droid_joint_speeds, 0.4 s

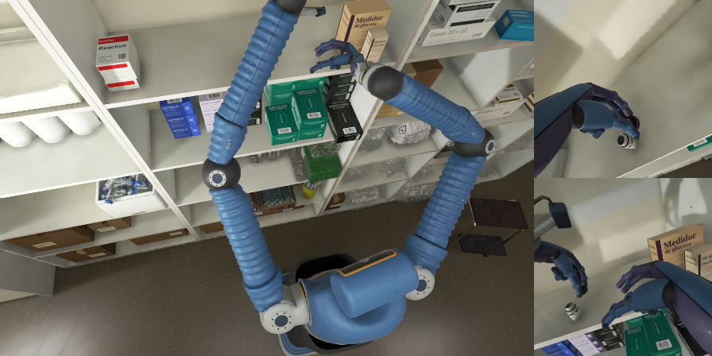R joints 126 35 -72 99 -110 73 -60, 659 -6 1774, 47 77 -42, 87 -47 11, 59, tips 15 5 143, 24 79 142, 6 79 142, -9 31 70. L joints 132 15 -77 50 80 -105 39, 753 105 1781, 3 2 -100, -99 -11 -3, 25, tips 14 -22 145, 24 -62 142, 6 -62 141, -9 -35 57. Torso joints 473. Camera -21 311 2400, 44 -11 -89, -21 -98 2

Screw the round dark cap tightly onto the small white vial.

[-0.10, -0.31, -0.03, -0.27, -0.05, -0.21, -0.08, 0.49, 0.000, 0.000, 0.000, 0.000, 0.000, 0.000, 0.000, 0.000, 0.000, 0.000, 0.000, 0.000, 0.07, 0.16, -0.13, 0.15, -0.19, -0.09, 0.30, 0.92, 0.000, 0.000, 0.000, 0.000, 0.000, 0.000, 0.000, 0.000, 0.000, 0.000, 0.000, 0.000, -0.004]
